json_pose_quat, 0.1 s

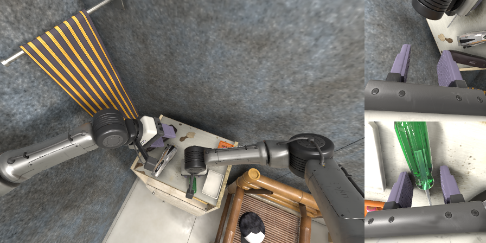R 401 -86 16, 0 0 -100, 16 99 0, 46. L 463 1 272, 9 -70 -70, -10 70 -71, 46. Base. Head -10 60. Camera 226 -12 766, 49 -9 -87, -17 -98 0
{"right": {"position": [0.401, -0.086, 0.016], "rotation": [0.000, 0.079, 0.997, -0.001], "gripper": 0.046}, "left": {"position": [0.463, 0.001, 0.272], "rotation": [0.023, -0.062, 0.921, -0.384], "gripper": 0.046}, "base": [0.000, 0.000, 0.000], "head": [-0.175, 1.048]}

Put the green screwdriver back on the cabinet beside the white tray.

{"right": {"position": [0.401, -0.086, 0.022], "rotation": [0.000, 0.080, 0.997, 0.000]}}
